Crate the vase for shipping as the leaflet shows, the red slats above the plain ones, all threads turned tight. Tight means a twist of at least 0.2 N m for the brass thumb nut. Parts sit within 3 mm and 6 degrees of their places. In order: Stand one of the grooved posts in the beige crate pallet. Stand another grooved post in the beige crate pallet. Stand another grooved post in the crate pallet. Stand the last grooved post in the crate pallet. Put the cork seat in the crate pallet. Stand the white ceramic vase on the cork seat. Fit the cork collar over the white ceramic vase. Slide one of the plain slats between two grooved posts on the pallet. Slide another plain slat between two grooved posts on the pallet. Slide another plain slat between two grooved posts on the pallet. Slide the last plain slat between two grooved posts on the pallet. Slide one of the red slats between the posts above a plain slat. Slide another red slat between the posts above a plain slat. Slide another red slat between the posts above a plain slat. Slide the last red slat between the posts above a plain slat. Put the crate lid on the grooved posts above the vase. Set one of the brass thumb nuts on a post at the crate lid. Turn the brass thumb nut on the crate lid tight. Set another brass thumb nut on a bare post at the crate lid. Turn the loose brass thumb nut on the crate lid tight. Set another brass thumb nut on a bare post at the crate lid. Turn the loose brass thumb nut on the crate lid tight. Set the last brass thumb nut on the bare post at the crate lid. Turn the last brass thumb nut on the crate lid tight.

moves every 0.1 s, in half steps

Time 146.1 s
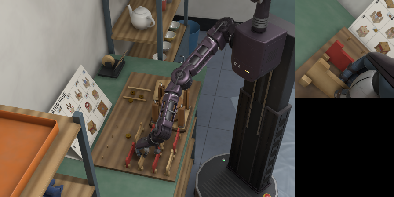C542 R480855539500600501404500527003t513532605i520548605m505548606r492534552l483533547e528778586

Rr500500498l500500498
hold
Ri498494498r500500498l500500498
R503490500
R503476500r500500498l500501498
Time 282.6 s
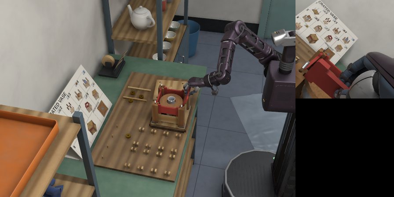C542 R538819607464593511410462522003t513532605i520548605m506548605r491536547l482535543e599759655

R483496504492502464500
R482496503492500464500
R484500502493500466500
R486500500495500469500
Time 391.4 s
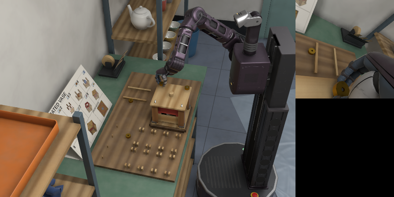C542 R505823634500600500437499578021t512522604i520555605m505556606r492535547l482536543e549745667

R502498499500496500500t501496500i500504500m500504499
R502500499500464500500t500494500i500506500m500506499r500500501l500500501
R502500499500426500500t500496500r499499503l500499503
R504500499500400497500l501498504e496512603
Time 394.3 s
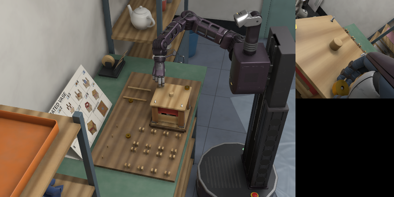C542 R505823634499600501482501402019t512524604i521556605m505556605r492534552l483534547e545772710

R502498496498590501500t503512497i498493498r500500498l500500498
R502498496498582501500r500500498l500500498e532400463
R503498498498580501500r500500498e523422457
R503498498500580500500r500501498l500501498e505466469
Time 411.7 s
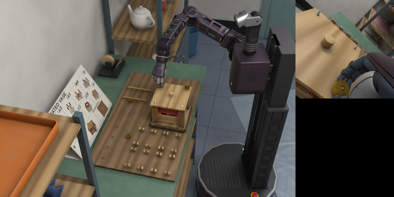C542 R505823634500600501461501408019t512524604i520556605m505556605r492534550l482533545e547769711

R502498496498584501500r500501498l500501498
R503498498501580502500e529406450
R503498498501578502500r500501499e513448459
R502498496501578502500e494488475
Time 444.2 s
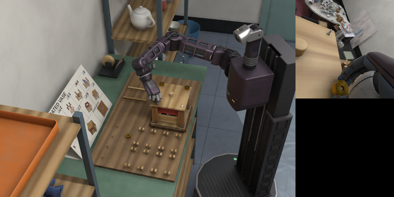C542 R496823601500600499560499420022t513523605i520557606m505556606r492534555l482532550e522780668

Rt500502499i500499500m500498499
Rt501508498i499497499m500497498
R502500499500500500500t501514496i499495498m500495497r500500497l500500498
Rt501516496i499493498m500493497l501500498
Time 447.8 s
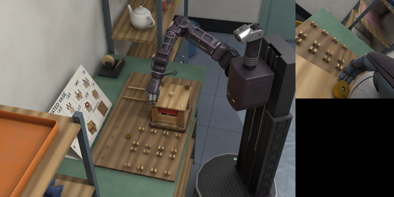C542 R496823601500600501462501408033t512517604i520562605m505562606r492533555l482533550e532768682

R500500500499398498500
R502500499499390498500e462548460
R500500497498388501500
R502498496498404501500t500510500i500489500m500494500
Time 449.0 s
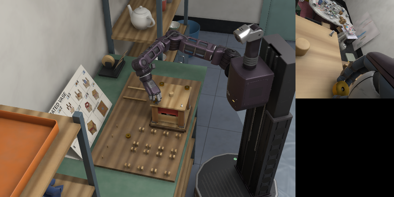C542 R496823601500600500561500421019t513523604i520554606m505556605r492534553l483533548e522779668

R500498500501584502500r500500498l500500498e531482561
R500500500501608502500t500511498r500500498l500500498
R502500499500614500500t501511497i499492498m500494498r500500498l500500498e546448555
R500498497497606500500t501512497i499491498r500500498
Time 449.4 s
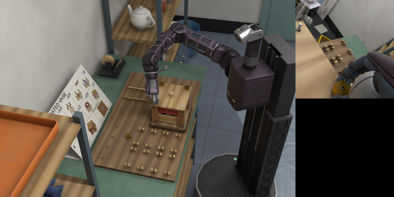C542 R496823601500600501497501400019t512524604i520554606m506556605r492534550l482533546e529773680

R500498497498594501500t501513496m499493498r500500498l500501498
R502500499498588501500t502513496
R502500499498584501500r499501499e512460486
R502500499500582500500l500501499e495496489
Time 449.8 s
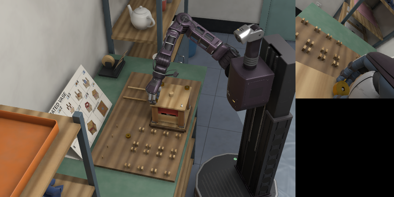C542 R497823601500600500438500421018t512524604i521554606m505556605r492534548l482534544e535761679

R499500498500588500500e482506478
R499500498500602500500i498491497r500501499
R500500497500612500500e481464421
R500500497500616500500e488448396
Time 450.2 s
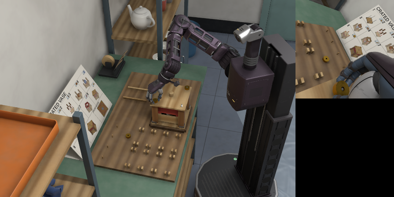C542 R496823601501600500402501480019t512523604i521554606m505556605r492535547l482535543e531758670

R500500497500616500500e505428374
R502500499501616502500e525420355
R502498499501598502500t501508498i499496499m500497499r500501500e531436371
R502498499501560502500t500501500i500499500m500499500r500501500
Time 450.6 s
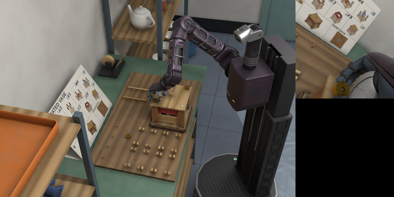C542 R496823601500600500416500555019t512523604i520553605m505556605r492535547l482535543e534744644

Rt500498500i500502500m500502500r500499500
R503500500500496500500t501496500i500504500m500504500r500499500
R502498499500468500500t501494500i500509500m500507500r500499501l500500501
R503498498500430500500t501494500m500505500r500498502e507496559
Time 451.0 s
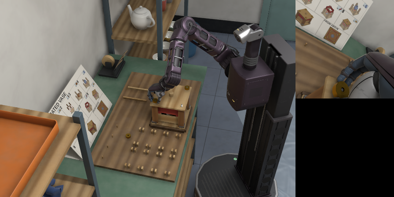C542 R496823601500600500417500556028t512519604i521558606m505560605r492535548l482535543e534743643

R504500499500402500500t501498500i499504500m500502500r500499505l500498504e495524604
R504500499500390500500r500500504l500499503e477568638
R503500500498388501500t500501500r500500502l501498503e476598647
R500498503498390501500r500500502l501499502
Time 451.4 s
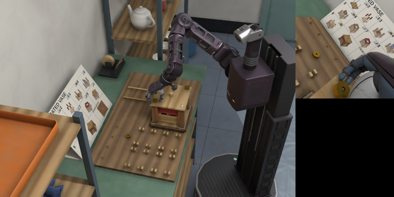C542 R496823601500600500401500485033t513516604i520562606m505562605r492533552l482533547e532754667

R500498500500392500500l501499502
R502498496500398500500r500500502
R502500499497404500500l500500501
R500500500497410500500r500500501e498538526
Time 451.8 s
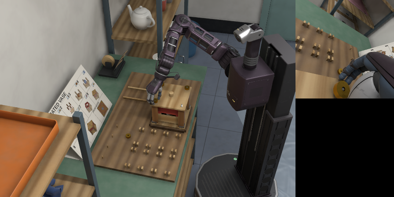C542 R497823601500600501436501423033t513517604i520562606m505562605r492533554l483532549e533764681

R500498500498412501500r500501501
R499498498500406500500l500501501
R499500498500398500500
R499500498499392498500
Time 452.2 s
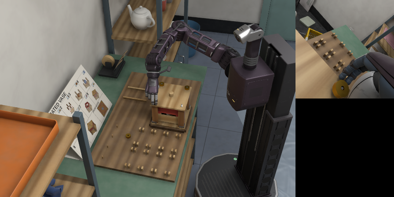C542 R496823601500600501498501400033t513517604i520562606m505562605r492534555l482533550e529775680

R500500497499388498500e459536438
R503500498498406501500t500510500i500494500m500489500
R503498498498438501500e481504455
R504498499500470500500t500505500i500493500m500494500
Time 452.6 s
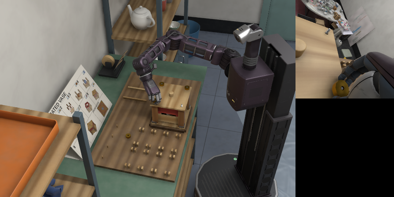C542 R496823601500600499558499419021t513523605i520558606m505555606r492534555l482533550e522780669

Rt500500499
R503500500503498500500t500505498i500497499m500496498
Rt501511497i500495498m500493497r500500498l500500498
Rt501514496i499494497m500492496
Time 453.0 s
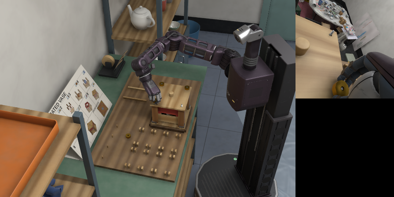C542 R496823601500600500562499422020t513523604i520556606m505555606r492534555l482533550e522780668

R503498500501508502500i499494498r500500497l501500498
R503498500501546502500l501500498e519484538
R504498499501588502500r500500498
R504498499501612502500r500500498l500500498
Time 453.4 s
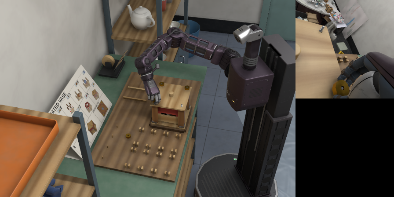C542 R496823601500600501535501406019t512524604i520556605m505555605r492534552l483533547e525777674

R504498499498614501500e545450554
R503498498497604502500t503512497r500500498l500500498
R503496498497592502500
R503498498498586501500r500500498l500500498
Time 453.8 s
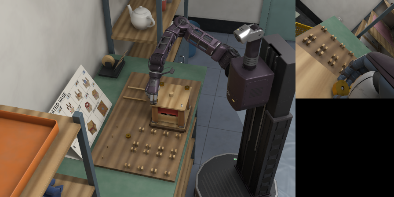C542 R496823601499600501463501407019t512524604i520556605m505555605r492534550l482533545e533766681

R503498498500586500500e511462488
R505498497498582501500e495498489
R503498498498590501500i499493499r499501499l500501499e484504477
R502498496498602501500
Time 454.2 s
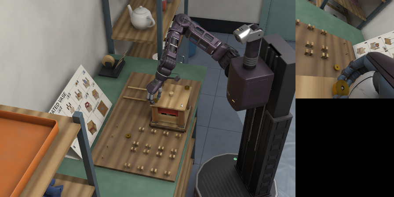C542 R496823601500600500416501445019t513524604i520556605m505555605r492534548l482533543e533761677

R503498493500612503500e480462416
R503498493501614502500e492436388
R502498496501616502500i499494498r500501499l500501500e512418364
R500498497501616502500e527422354
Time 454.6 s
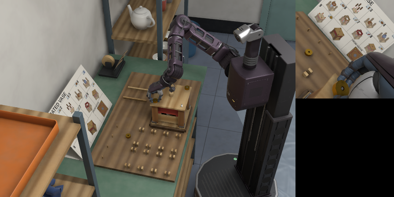C542 R496823601500600500403500522019t512524604i520555605m505554605r491535547l482534543e531750656

R500498497501594502500t502506499i499497499m500496499e528448380
R500498497501556502500t500501500i500500501m500500501r500499501l500499500
Rt500498500i500502500m500502500
R502498499500496500500t501496500i500504500m500504499
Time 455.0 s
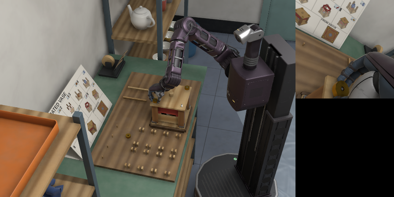C542 R496823601499600500422499563022t511522604i520557606m505556606r492535548l481534543e535743640

R502498499500464500500t501494500i500506500m500507499r500500502l500500501
R502500499500426500500t502494500i500505500m500505500r500500503l501498502
R504500499502400499500t501497500r500499503l501499504e490528605
R506500498502390499500t501500500r500499505e478568635
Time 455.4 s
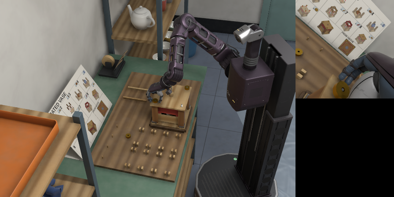C542 R496823601500600501403500522034t512516604i520562606m505562605r492534551l482533545e534745653

R503500500500390500500l500500502e478594640
R500500503500390500500r500501503l500500501
R500498500500392500500r500500501l500500501
R503498498500400500500i500499500r500500501l500500501
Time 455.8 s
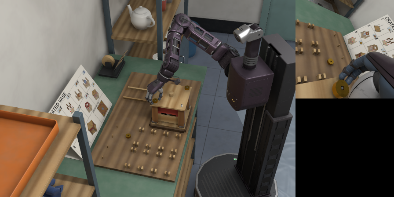C542 R496823601500600502415501447033t513517604i520563606m505562605r492534555l482533548e533760676

R502498499497406500500l500500501
R500500500499408498500l500500501e498538526
R499500498499410498500l501500501
R499500498499406498500l501500501
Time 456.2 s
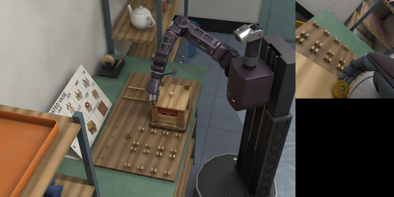C542 R496823601500600501464501407032t513517604i520562606m505562605r492534555l482533549e532768682

R500500500500396500500
R500500500500390500500l500500501e462544456
R500500497500388500500t500501500i500498500m501499500
R502498496499410498500t500510500i500494500m501490500
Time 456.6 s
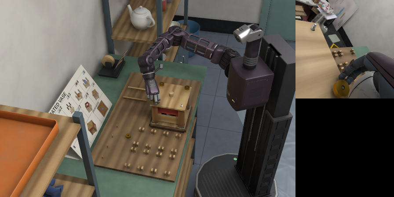C542 R496823602499600501539501408032t513517604i520561606m505562605r492534555l482533550e525778674

R502500496500444500500m500492500e480506458
R503498498501474502500t500504500i500494500
R504500499501490502500i500498499m500498499
Rt500506498i499497499m500496498r500500499l500500499
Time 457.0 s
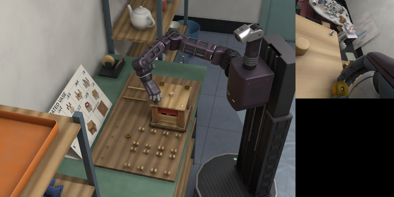C542 R496823601499600500562500421021t513522605i520556606m505556606r492534555l482533550e522779668

Rt500512497i499496499m500494498r500500498l500500498
Rt500514496i499494499m500493498r500500497l501500498
R502498499500510500500m500493497l501501498
R502498499502550499500m500492497r500500498l501501498e519486538
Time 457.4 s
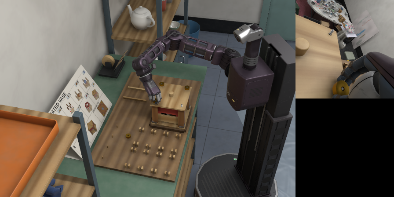C542 R496823601500600500557500418019t513523604i520555605m506556605r492533553l483533547e522779668

R502498499502592499500t500513496r500500498l500500498
R503498500500612500500i499494498r500500498l500500498e544460567
R502498499498614501500
R502498499498602501500r500500498l500500498
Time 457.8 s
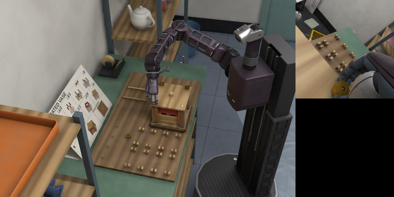C542 R496823601501600501484501401019t512524604i520555605m506556605r492533550l482533545e530771680

R503498498498592501500
R503498498498586501500
R503498498500584500500t502513496r500501499l500501499e511458485
R502498499500582500500e494494485
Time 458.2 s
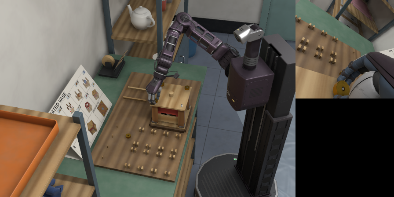C542 R497823601501600501430501428019t512524604i520555605m506556606r492534549l482534544e535760679

R500498497501592502500e482500471
R500498497501604502500m499491497r500501499l500501499
R502498496501614502500e482460415
R502498496500616500500e493442390
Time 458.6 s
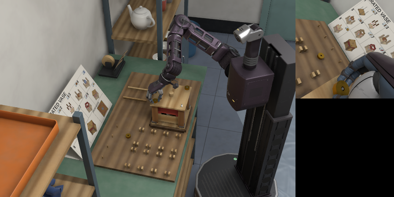C542 R496823601501600501400501494019t513524604i520555605m505556605r492535548l482535543e531757668

R500500497500616500500e512424367
R502498499501616502500t501512497i499495499e526428357
R502498499501592502500t500506499i500498500m500496499e526454387
R502498499501552502500t500501500i500501500m500501500
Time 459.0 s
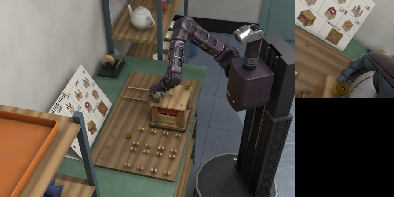C542 R496823601500600501420500560020t512523604i520555605m505556606r492535548l482535543e534744643

R502498499500516500500t500498500i500502500m500502500
R502498499500494500500t501496500i500505500m500504500
R502498499500462500500t501495500i500506500m500506500r500500502l500499502
R503500498499422498500t500495500r500499503l500499503
